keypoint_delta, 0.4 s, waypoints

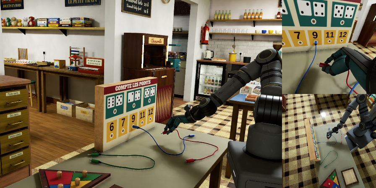R 139 394 1130, -60 75 -27, -41 0 91, 2, tips 15 28 104, 17 48 106, 6 38 53. Base. Camera 457, 1 19 98, 100 -4 0

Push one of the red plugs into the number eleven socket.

R485499514477498560493498555t504515495i500486494m500500501 B500500500
